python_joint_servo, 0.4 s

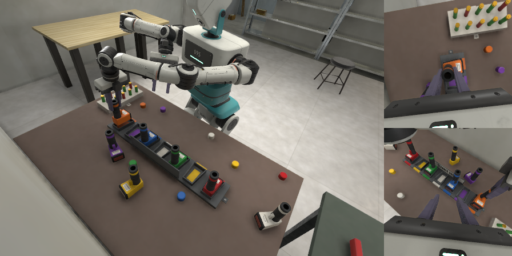R joints 102 33 -80 136 -104 76 63, 369 10 228, 44 42 -80, 69 -72 0, 56. L joints 95 -10 -83 38 -88 90 -28, 572 -80 155, 3 -14 -99, -97 -24 0, 33. Torso joints 301. Base. Camera 779 674 747, -50 -51 -70, -77 63 9
right.servo_j([1.779, 0.571, -1.390, 2.370, -1.812, 1.334, 1.107])
right.gripper.move(0.056)
left.servo_j([1.651, -0.181, -1.440, 0.656, -1.543, 1.574, -0.486])
left.gripper.move(0.033)
torso.move(0.301)
base.move(0.000, 0.000, 0.000)

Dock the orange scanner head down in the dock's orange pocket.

left.servo_j([1.604, -0.173, -1.461, 0.678, -1.559, 1.537, -0.479])
left.gripper.move(0.000)
